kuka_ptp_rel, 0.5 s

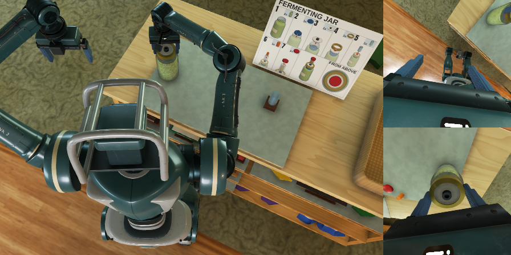R joints 108 9 -112 64 -66 81 47, 554 -44 181, 1 0 -100, -5 100 0, 76. L joints -21 137 56 100 138 -102 47, 351 223 418, 0 0 -100, 0 -100 0, 110. Torso joints 377. Base. Camera -239 -152 1292, 39 0 -92, 2 -100 0

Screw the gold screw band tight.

R: PTP_REL {A1 2.06, A2 -0.93, A3 -4.27, A4 -0.16, A5 4.35, A6 -2.31, A7 49.66}
R: GRIP(65.6)
